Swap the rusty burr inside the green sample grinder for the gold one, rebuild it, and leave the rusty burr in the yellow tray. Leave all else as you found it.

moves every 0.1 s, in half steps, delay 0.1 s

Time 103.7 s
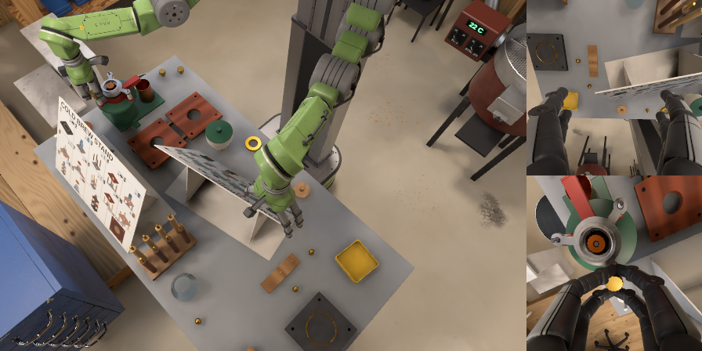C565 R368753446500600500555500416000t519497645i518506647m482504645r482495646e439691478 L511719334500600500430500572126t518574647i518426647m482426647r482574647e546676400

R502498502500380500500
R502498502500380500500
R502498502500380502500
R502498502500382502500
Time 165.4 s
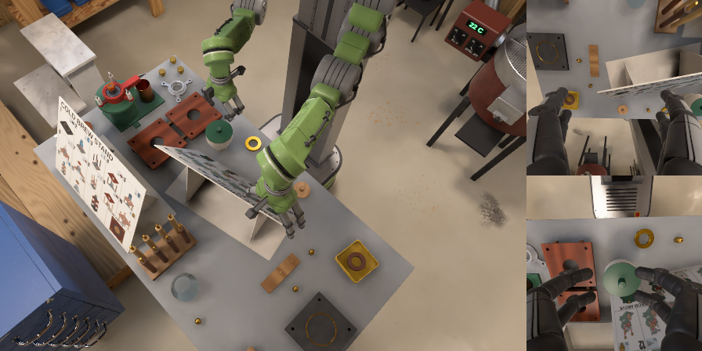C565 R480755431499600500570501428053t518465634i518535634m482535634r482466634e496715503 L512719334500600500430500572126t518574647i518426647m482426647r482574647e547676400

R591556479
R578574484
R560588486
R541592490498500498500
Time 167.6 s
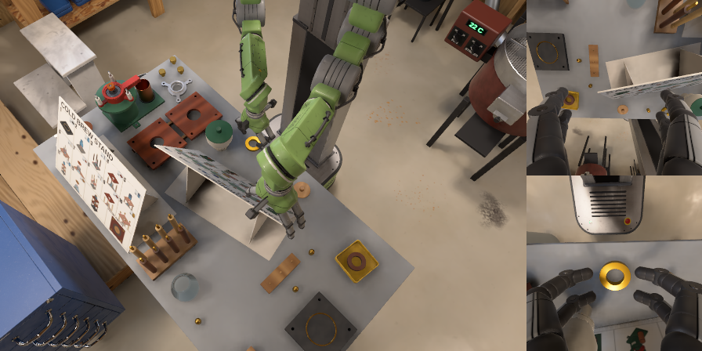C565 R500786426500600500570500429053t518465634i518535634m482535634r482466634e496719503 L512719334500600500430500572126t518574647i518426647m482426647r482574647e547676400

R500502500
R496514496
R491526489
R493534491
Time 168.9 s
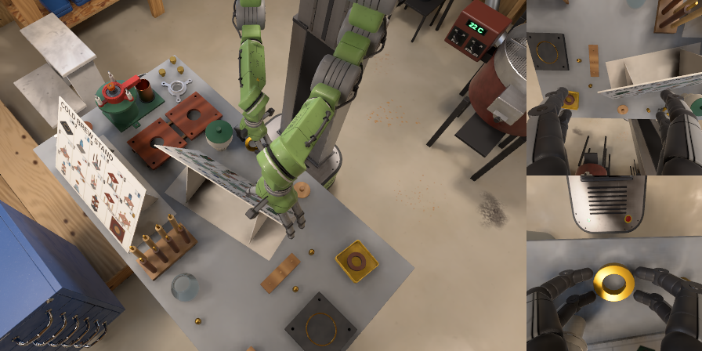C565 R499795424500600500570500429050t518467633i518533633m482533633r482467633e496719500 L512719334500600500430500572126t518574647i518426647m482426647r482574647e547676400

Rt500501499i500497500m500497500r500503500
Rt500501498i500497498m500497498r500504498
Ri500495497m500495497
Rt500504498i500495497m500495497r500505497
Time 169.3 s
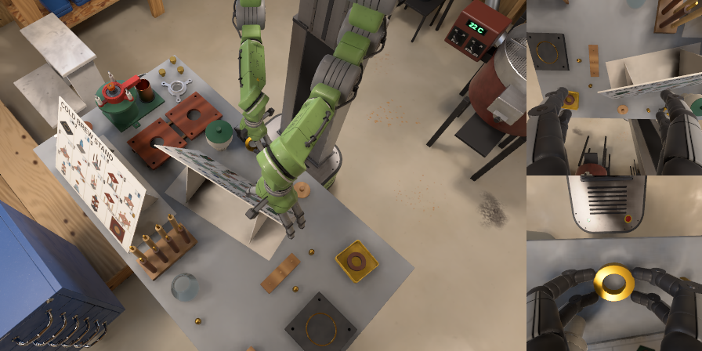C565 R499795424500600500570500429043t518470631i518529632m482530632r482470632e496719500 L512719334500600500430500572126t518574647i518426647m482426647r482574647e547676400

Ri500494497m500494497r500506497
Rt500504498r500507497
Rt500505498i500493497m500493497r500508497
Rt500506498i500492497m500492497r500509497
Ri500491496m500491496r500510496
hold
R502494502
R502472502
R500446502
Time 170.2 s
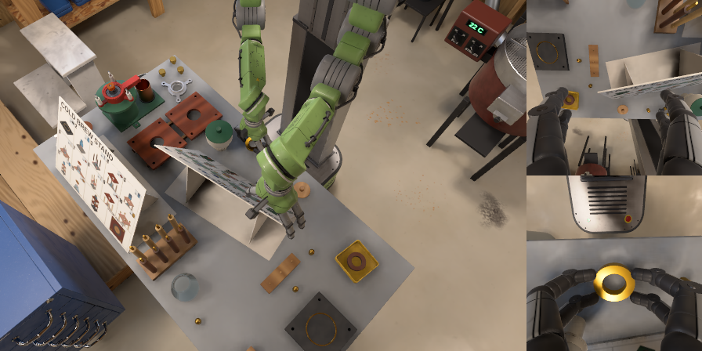C565 R499794424500600500570500429042t519470630i518529631m482529631r482471631e496719500 L512719334500600500430500572126t518574647i518426647m482426647r482574647e547676400

R496420502
R492400503
R489388505
R481390506
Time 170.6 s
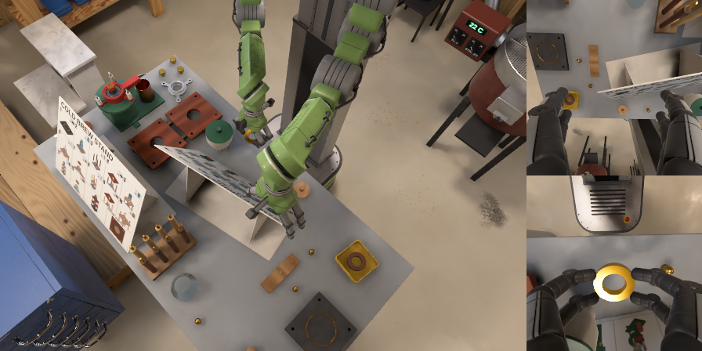C565 R498776424500600499570500429042t519470630i518529630m482529630r482471631e496718502 L512719334500600500430500572126t518574647i518426647m482426647r482574647e547676400

R454408513502498500500
R428432521502494500500
R407458527502490500500
R394476529502488502500
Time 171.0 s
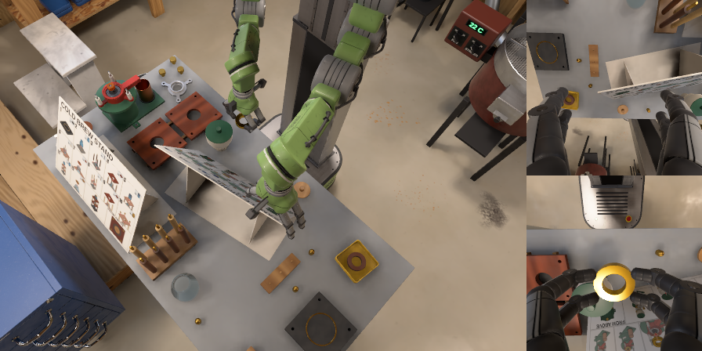C565 R486759427501600499572499431042t519470630i518529630m482529630r482471631e495716502 L512719334500600500430500572126t518574647i518426647m482426647r482574647e547676399

R390484531502486502500
R390484531502486502500
R388484531502486502500
R388484533502486502500
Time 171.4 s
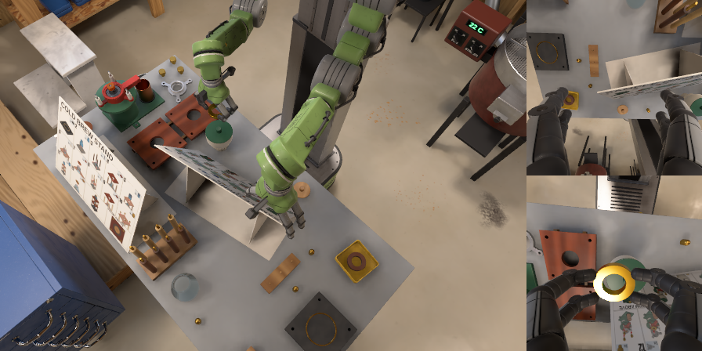C565 R466755433501600500578499437042t519470630i518529630m482529630r482471631e495715501 L512719334500600500430500572126t518574647i518426647m482426647r482574647e547676400

R390484533502486502500
R388482531500486502500
R388482531500486502500
R390484533502486502500
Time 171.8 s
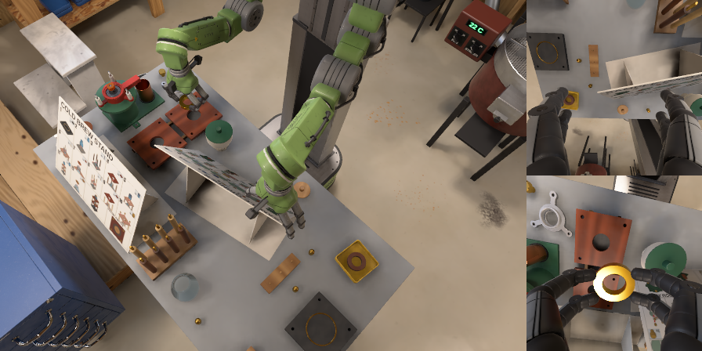C565 R442752439501600500584499446042t519470630i518529630m482529630r482471631e490712495 L512719334500600500430500572126t518574647i518426647m482426647r482574647e547676400

R388482533502486502500
R388482533500486504500
R390484533500486504500
R390484531500486502500
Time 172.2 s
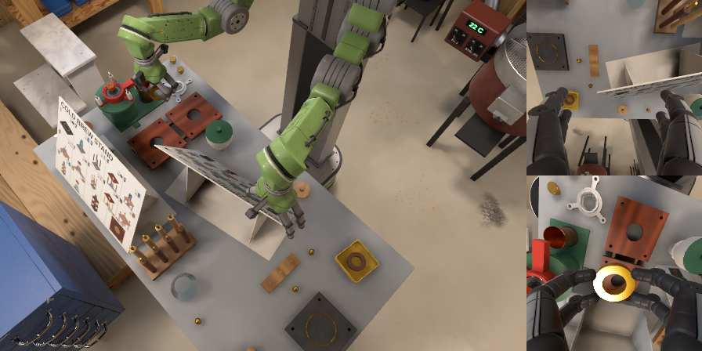C565 R419749445501600500589499455042t519470630i518529630m482529630r482471631e478709489 L512719334500600500430500572126t518574647i518426647m482426647r482574647e547676400

R388484531500486502500
R388486533502486502500
R392486533502486502500
R400490530500486502500
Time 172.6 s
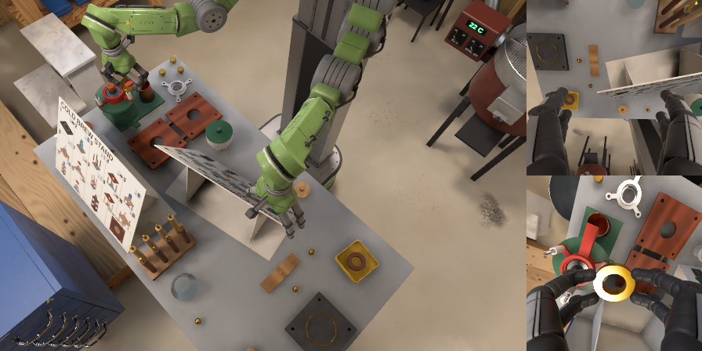C565 R392746453501600500594499466042t519470630i518529630m482529630r482471631e457701485 L512719334500600500430500572126t518574647i518426647m482426647r482574647e547676400

R425500523500490504500
R454512515500494504500
R479518508
R496516504
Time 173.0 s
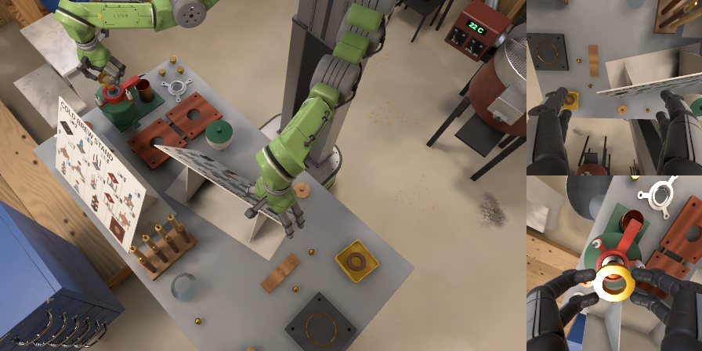C565 R378748456501600500596499472042t519470630i518529630m482529630r482471631e449698484 L512719334500600500430500572126t518574647i518426647m482426647r482574647e547676400

R502508502
hold
hold
hold
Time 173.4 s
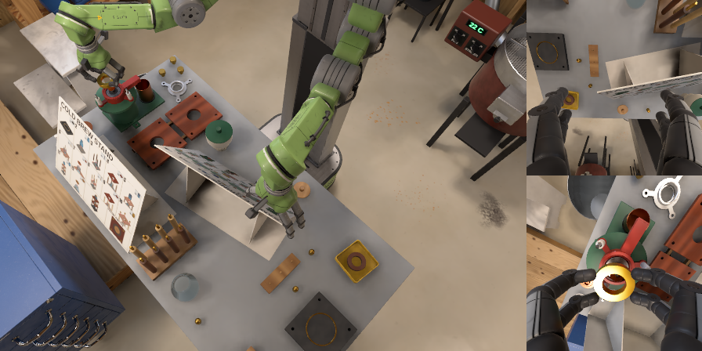C565 R378750457500600500596500472042t519470630i518529630m482529630r482471631e449698484 L512719334500600500430500572126t518574647i518426647m482426647r482574647e547676400

hold
R504498500
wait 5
Rt500507497i500491497m500491498
hold
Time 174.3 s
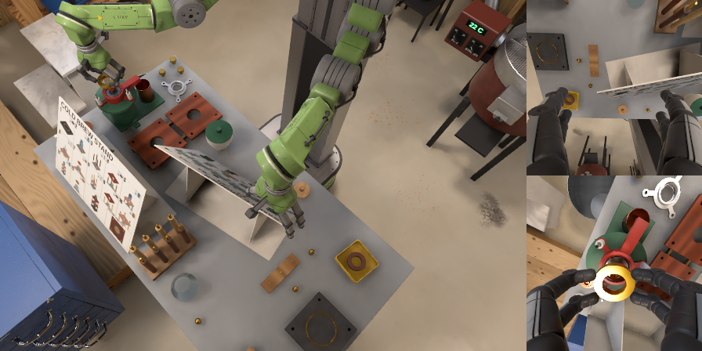C565 R378750457500600500596500472042t519470630i518529630m482529630r482471631e449698484 L512719334500600500430500572126t518574647i518426647m482426647r482574647e547676400

hold
R502510502
R502526502
R502536502
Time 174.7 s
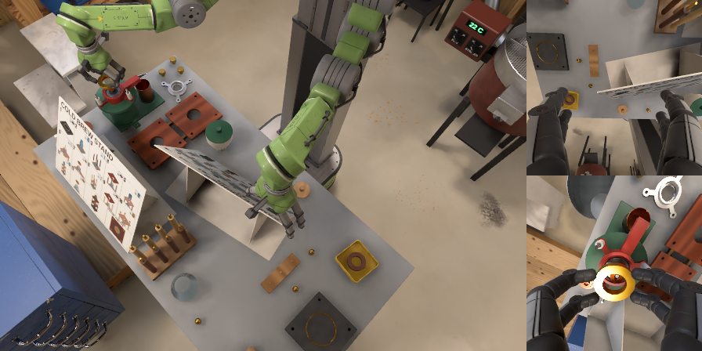C565 R378753457500600500596500472042t519471630i518529631m482529631r482471631e449699485 L512719334500600500430500572126t518574647i518426647m482426647r482574647e547676400

R502536500
R504534500
R504534500
R502526500
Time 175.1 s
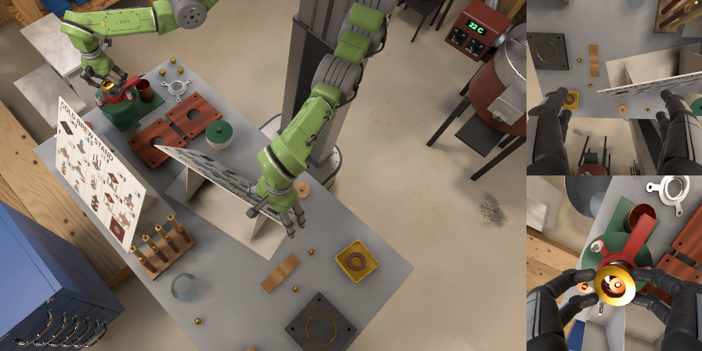C565 R378758456500600500596500472042t519470631i518528628m482528629r482471630e449700485 L512719334500600500430500572126t518574647i518426647m482426647r482574647e547676400

R502522500i500493500m500493499
R500510500t500503499i500491498m500495498
Rt500500501
R502502504r500508498
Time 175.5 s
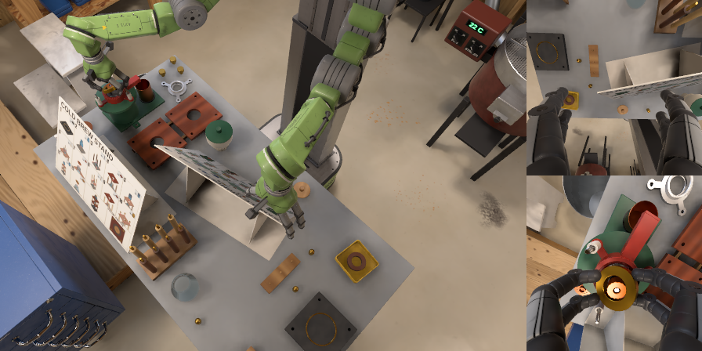C565 R378761456500600500596500472036t519477628i518529629m482523629r482472629e450700485 L512719334500600500430500572126t518574647i518426647m482426647r482574647e547676400

R501502506
R501502506
hold
R499502506
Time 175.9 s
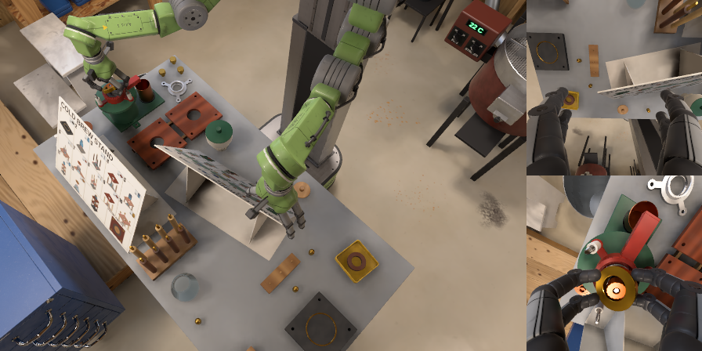C565 R378761456499600500596501472036t519477629i518529629m482523629r482472630e450701485 L512719334500600500430500572126t518574647i518426647m482426647r482574647e547676400

hold
R500500502
hold
hold
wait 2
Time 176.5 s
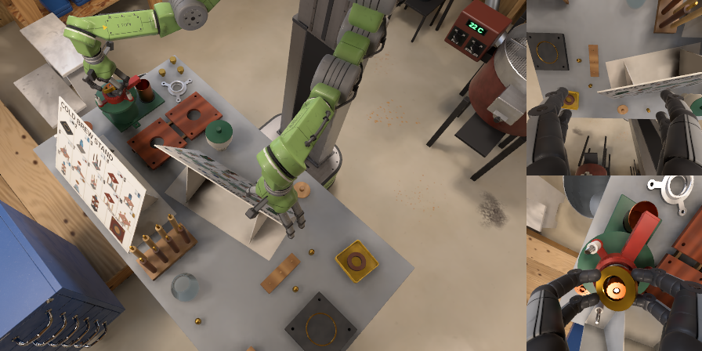C565 R378761456499600500596501472036t519477629i518529629m482523629r482472630e450701485 L512719334500600500430500572126t518574647i518426647m482426647r482574647e547676400

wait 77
Ri500491499
R502500502t500498501i500494500m500500499r500505499
Rt500496501i500498501m500504501r500501500
Rt500495502i500500502m500506502r500500501
Rt500496501i500500501
Rm500504501r500499501
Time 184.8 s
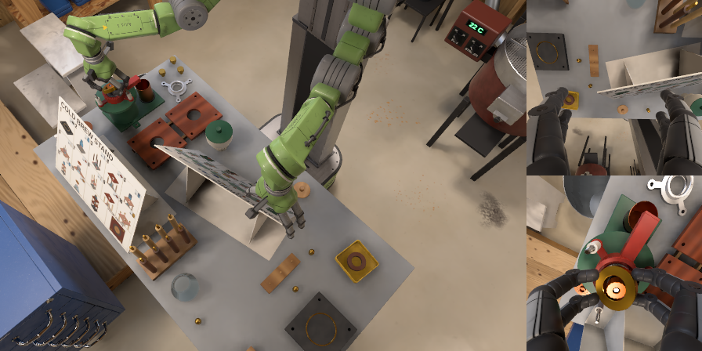C565 R378761456499600500596501472040t519473630i518530630m482527630r482471630e450701485 L512719334500600500430500572126t518574647i518426647m482426647r482574647e547676400

Rt500497500i500501500m500504500r500498501
Rm500504499r500497500
R504498502
Rr500499500
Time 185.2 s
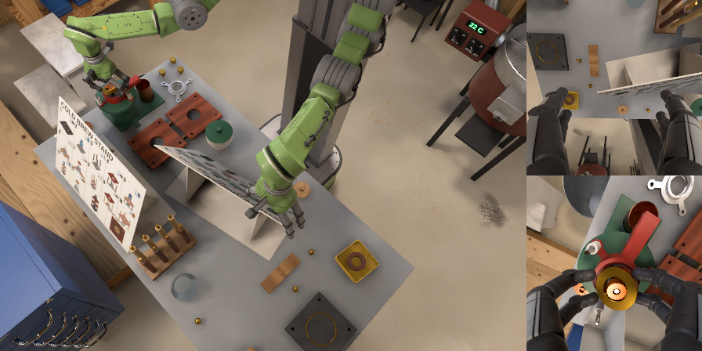C565 R378761456500600500596500472046t519469631i518531631m482533631r482469631e450701485 L512719334500600500430500572126t518574647i518426647m482426647r482574647e547676400

Rt500498501i500502501m500502500r500498501
R502498500
Rm500501501r500499501
Rt500499501m500499501
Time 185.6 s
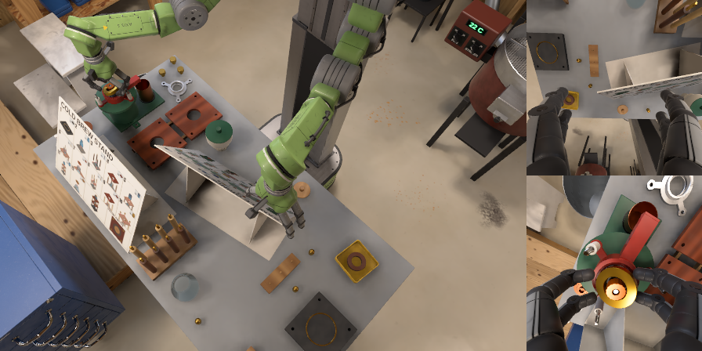C565 R378761456500600500596500472049t519468631i518533632m482535631r482467632e451701485 L512719334500600500430500572126t518574647i518426647m482426647r482574647e547676400

Rt500498503i500502503m500500503r500498503
R504498500t500498503
Rm500500502
hold
hold
